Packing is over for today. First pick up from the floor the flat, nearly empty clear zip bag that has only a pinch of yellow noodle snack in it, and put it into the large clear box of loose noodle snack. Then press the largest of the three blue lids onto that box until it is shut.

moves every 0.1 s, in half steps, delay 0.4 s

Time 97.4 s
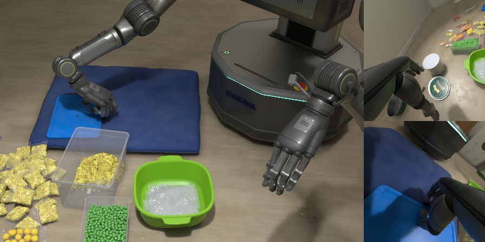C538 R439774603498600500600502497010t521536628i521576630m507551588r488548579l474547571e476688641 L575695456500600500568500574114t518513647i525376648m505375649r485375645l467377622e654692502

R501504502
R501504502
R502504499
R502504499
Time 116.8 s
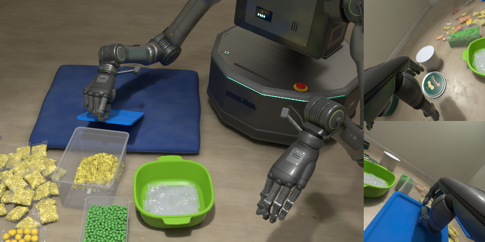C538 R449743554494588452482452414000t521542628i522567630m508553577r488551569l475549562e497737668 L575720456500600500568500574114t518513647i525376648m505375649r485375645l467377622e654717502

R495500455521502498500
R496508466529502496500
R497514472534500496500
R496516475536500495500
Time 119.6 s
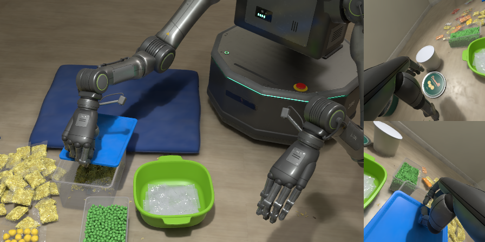C538 R443746509496600493481493402000t521542628i522567630m508553577r488551569l475549562e491708610 L575720456500600500568500574114t518513647i525376648m505375649r485375645l467377622e654717502

R494502445506500517500
R494502454506500515500
R497500463504500512500
R498500474502500508500
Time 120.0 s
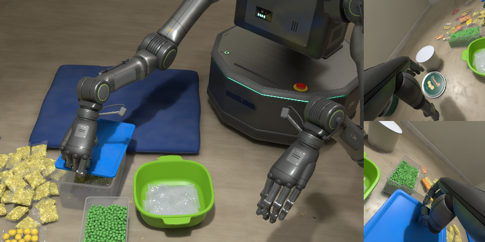C538 R441748500488599497482495402000t521542628i522566630m508553577r488551569l475549562e493699600 L575720456500600500568500574114t518513647i525376648m505375649r485375645l467377622e654717502

hold
hold
hold
hold
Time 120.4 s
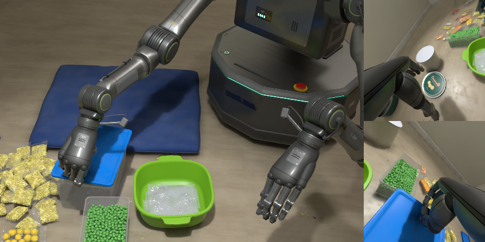C538 R440748492482598500483497402000t521542628i522567630m508553577r488551569l475549562e494688591 L575720456500600500568500574114t518513647i525376648m505375649r485375645l467377622e654717502

R501498502501500502500
R501498502
hold
hold
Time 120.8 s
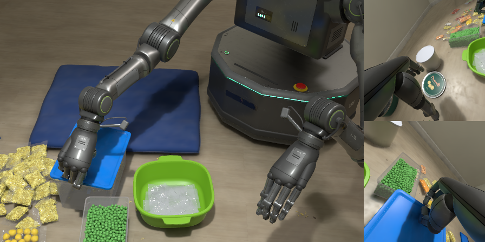C538 R440749491480598501483497402000t521542628i522566630m508553577r488551569l475549562e495684588 L575720456500600500568500574114t518513647i525376648m505375649r485375645l467377622e654717502

hold
hold
hold
R502496504
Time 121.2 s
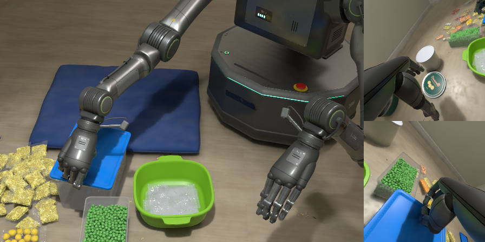C538 R440749491480598501483497402000t521542628i522566630m508553577r488551569l475549562e495683588 L575720456500600500568500574114t518513647i525376648m505375649r485375645l467377622e654717502

hold
R502496504
hold
hold
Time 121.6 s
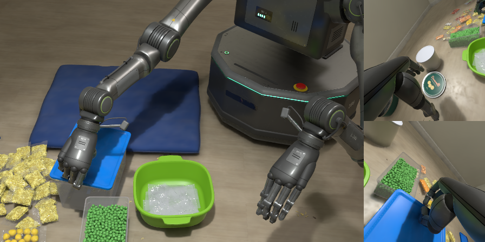C538 R440749491480598501483497402000t521542628i522566630m508553577r488551569l475549562e495683588 L575720456500600500568500574114t518513647i525376648m505375649r485375645l467377622e654717502

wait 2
R504500503
R504502503
hold
R501504502
R501504502
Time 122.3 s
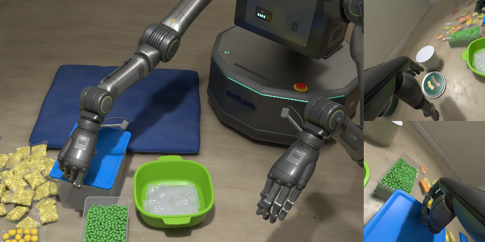C538 R440748491480598501483497402000t521542628i522567630m508553577r488551569l475549562e495684588 L575720456500600500568500574114t518513647i525376648m505375649r485375645l467377622e654717502

R501504502
R501504502
hold
R501504502
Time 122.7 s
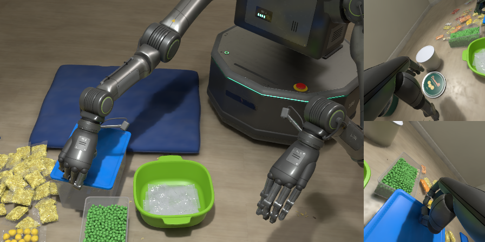C538 R440749491480598501483497402000t521542628i522567630m508553577r488551569l475549562e495684588 L575720456500600500568500574114t518513647i525376648m505375649r485375645l467377622e654717502

R502504504
R502506504
R502504504
R502506504
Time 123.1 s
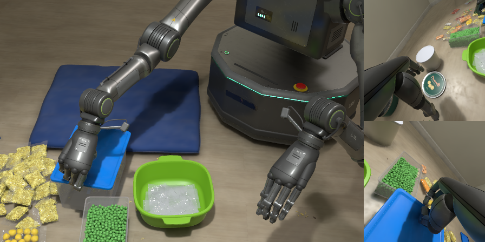C538 R440750491480598501483498402000t520542628i522567630m508553577r488551569l475549562e495683588 L575720456500600500568500574114t518513647i525376648m505375649r485375645l467377622e654717502

R502496504
hold
hold
R501498502
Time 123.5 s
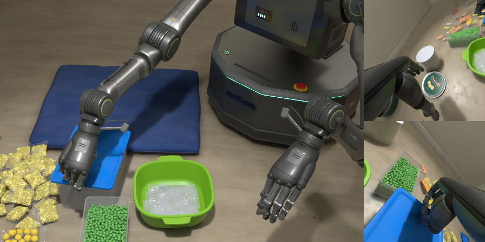C538 R440751491480598501483497402000t520542628i522567630m508553577r488551569l475549562e495682588 L575720456500600500568500574114t518513647i525376648m505375649r485375645l467377622e654717502

hold
R501498502
hold
Rt501503499i500497499m500500501
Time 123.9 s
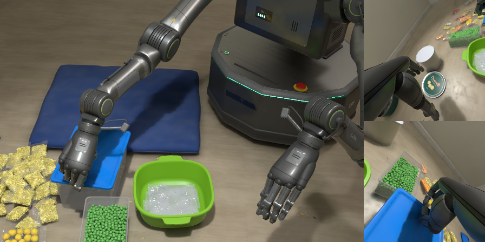C538 R440751491480598501483497402000t520542628i522567630m508553577r488551569l475549562e495683588 L575720456500600500568500574114t518513647i525376648m505375649r485375645l467377622e654717502

Rt500501499i500499499
Rt500499500i500501500m500500499
Rm500500499
Rt500499500i500501500
Rt500498500i500502500
Rt500496500i500503500
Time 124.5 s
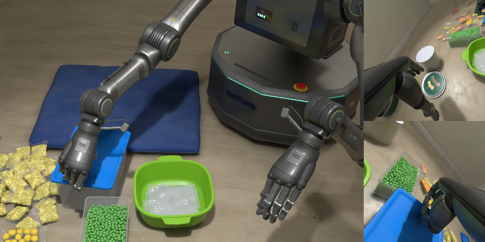C538 R440751491480598501483497402001t520542628i522567630m508553578r488551569l475549562e495682588 L575720456500600500568500574114t518513647i525376648m505375649r485375645l467377622e654717502

Rt500495500i500504500
Rt500497500
hold
Rt500501501i499502500m500499505r500498503l500498503
Rt500502501m500499508r500498504l501497504
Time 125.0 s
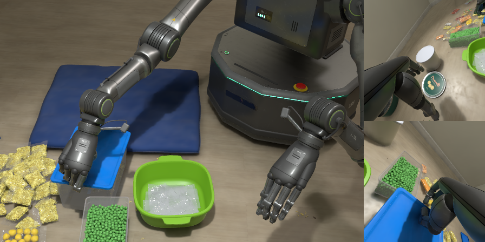C538 R440751491480598501483497402004t520540627i522569630m508553577r488551569l475549562e495683588 L575720456500600500568500574114t518513647i525376648m505375649r485375645l467377622e654717502

Rr500499503
Rm499500504r500500502l500500502
Rr500500502l500500502
Rm500500501r500500502
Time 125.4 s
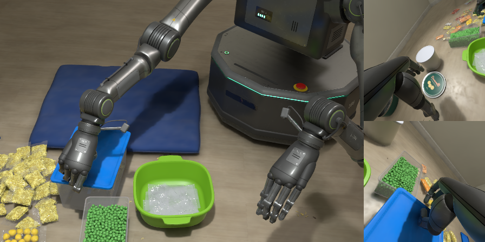C538 R440751491479598501483497402008t520537628i522573630m508552580r488549571l474547564e495683588 L575720456500600500568500574114t518513647i525376648m505375649r485375645l467377622e654717502

Rr500500502l500501502
R501490506t500502500i500497500m500500503r500499504l500500503
R502472512t500502499i500497499m500500502r500499503l500500502
R503460523499500498500t501504498i501495498m500500498r500500498l501501498
R508462546498500492500t501504498i501496498m500500496l501501497
R510478567498502488500t500500501i500500501m500500502r500500502l500500501
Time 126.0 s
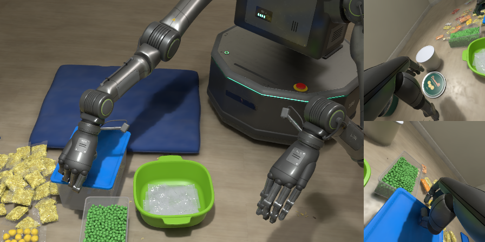C538 R440751491480598501483497402007t520538628i521574630m508552585r488549575l475546568e495683588 L575720456500600500568500574114t518513647i525376648m505375649r485375645l467377622e654717502

R510492585500502482500m500500503r500500502l500500502
R513498604498502479500r500500503l500500502
R516498618499502476500m500500501l500500501
R516500618499502476500
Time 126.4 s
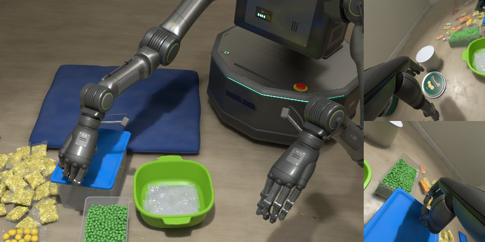C538 R441746494480598501483497402000t521542627i522569628m508552585r488548575l475547568e495690592 L575720456500600500568500574114t518513647i525376648m505375649r485375645l467377622e654717502

R516504604500502478500
R509512574
R505522545502500490500
R502520521
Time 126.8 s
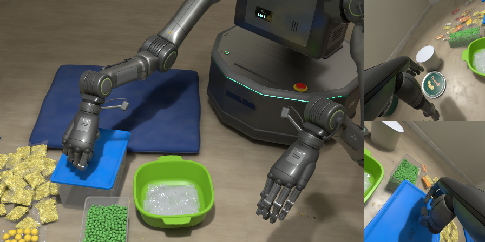C538 R443745509490599499481497402002t521541628i522571630m508552588r489548578l474547570e493706606 L575720456500600500568500574114t518513647i525376648m505375649r485375645l467377622e654717502

hold
hold
hold
hold
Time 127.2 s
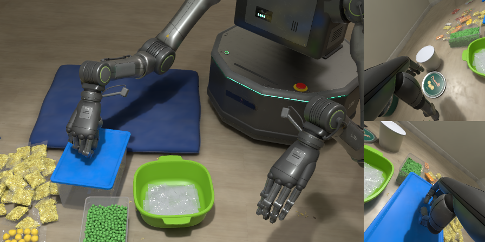C538 R445747522499600499480499402003t521541628i522571630m508551588r489548579l474547571e491714617 L575720456500600500568500574114t518513647i525376648m505375649r485375645l467377622e654717502

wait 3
R501498497
hold
hold
R500498500
hold
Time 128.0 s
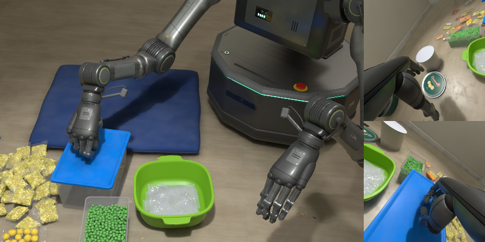C538 R445749523500600500480500402003t521541628i522571630m508551588r489548579l474547571e491715618 L575720456500600500568500574114t518513647i525376648m505375649r485375645l467377622e654717502

hold
R500500500
R500504500
R500508500
R501510502
R501510502
R501510502
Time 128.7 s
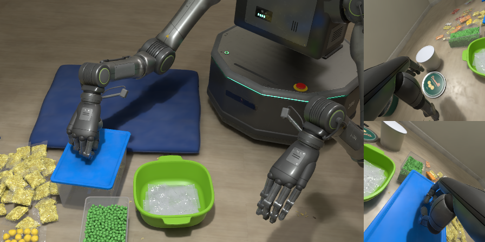C538 R445749523500600500480500402003t521541628i522571630m508551588r489548579l474547571e491714617 L575720456500600500568500574114t518513647i525376648m505375649r485375645l467377622e654717502

R500510500
R500510500
R500512500
R501516502
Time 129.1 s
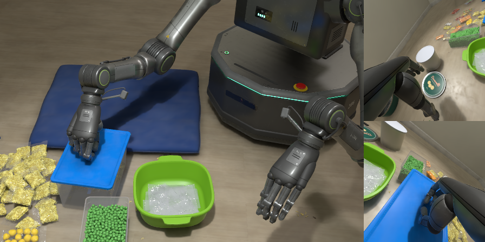C538 R445750523500600500480500402003t521541628i522571630m508551588r489548579l474547571e492715618 L575720456500600500568500574114t518513647i525376648m505375649r485375645l467377622e654717502

R501518502i499501501
R501522502i499502501
R502526504
R500528504i499503502
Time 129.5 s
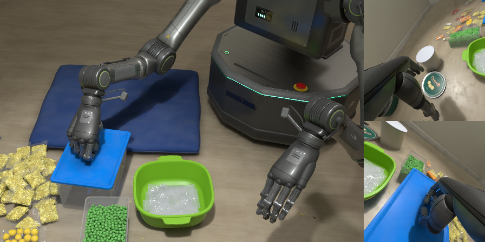C538 R445751523500600500480500402002t521541628i522570629m508551588r489548579l474547571e492715618 L575720456500600500568500574114t518513647i525376648m505375649r485375645l467377622e654717502

R500532504t500500501i499502502
R500534504t501502500i500499501m500500499r500500498l501500499
R500500500500500500500t500504500i500498500m500500496r500500496l501500497
R502500504502500499500
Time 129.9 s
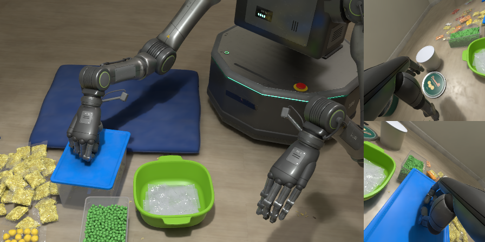C538 R445752523499600499480499402002t520540627i522570628m508551588r489548579l474547571e492715617 L575720456500600500568500574114t518513647i525376648m505375649r485375645l467377622e654717502

Rm500500496r500500496l501500497
Ri500498500m500500496r500500497l501501497
Rt501502500m500500496r500500497
Rm500500496r499500497l500500497
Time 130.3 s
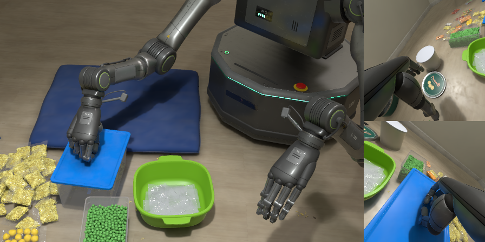C538 R445752522499600499480499402001t521541626i522568627m508551586r489548577l475547569e492715617 L575720456500600500568500574114t518513647i525376648m505375649r485375645l467377622e654717502

Rl500500498
R502484504t500498502i500503502
R502458504t497490506i498513508m500500503r500500502l501500502
R505424509t497476510i496523510m500500505r500500505l500499504
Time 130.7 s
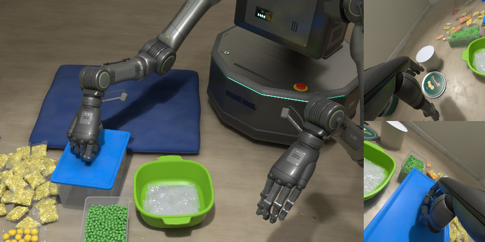C538 R445752523500600499481499402000t520544626i522567627m508552581r489548573l475548565e492715617 L575720456500600500568500574114t518513647i525376648m505375649r485375645l467377622e654717502

R511398517500500500500t497476509i496522508m499500508r500499505
R523390531i498514504m499500507r500500502
R534390543t499493502r500500503l500500502
R536400549
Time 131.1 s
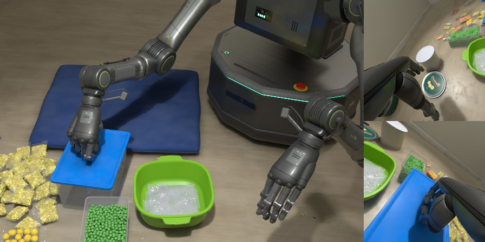C538 R445751523500600500480500402002t520542629i522571631m508551579r488548571l475548564e492715618 L575720456500600500568500574114t518513647i525376648m505375649r485375645l467377622e654717502

R535414547i500501500l501500502
R529432539t501499500r500501501l501500502
R523450531r500501501
R515466521
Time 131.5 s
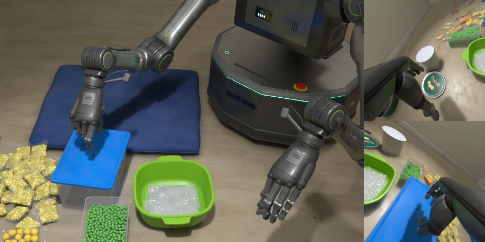C538 R448734527499600499480499402037t517518638i518594639m507551588r488547576l474547568e489714619 L575720456500600500568500574114t518513647i525376648m505375649r485375645l467377622e654717502

hold
hold
hold
hold
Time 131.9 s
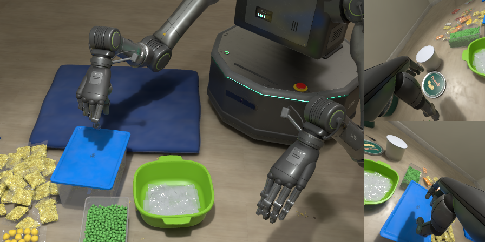C538 R453722533499600499480499402039t518517638i518595639m507551588r488548578l475547571e488714621 L575720456500600500568500574114t518513647i525376648m505375649r485375645l467377622e654717502

hold
hold
hold
hold
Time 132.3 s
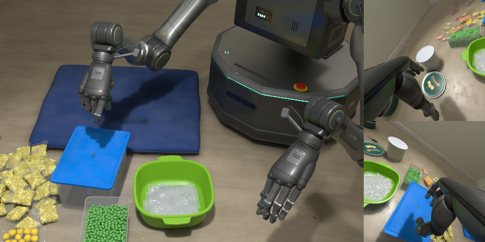C538 R454720535500600500480500402039t518516638i518595639m507551588r488548579l475547571e487714622 L575720456500600500568500574114t518513647i525376648m505375649r485375645l467377622e654717502

hold
hold
hold
hold
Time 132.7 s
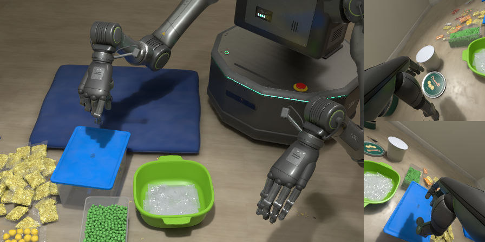C538 R454720535500600500480500402039t518516638i518595639m507551588r488548579l475547571e487714622 L575720456500600500568500574114t518513647i525376648m505375649r485375645l467377622e654717502

hold
R501498502
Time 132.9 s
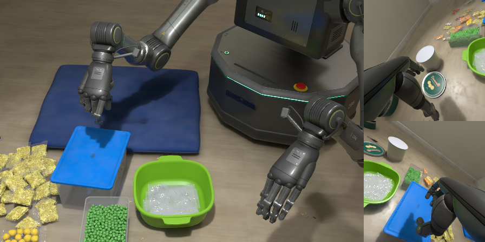C538 R454720535500600500480500402039t518516638i518595639m507551588r488548579l475547571e487714622 L575720456500600500568500574114t518513647i525376648m505375649r485375645l467377622e654717502

done
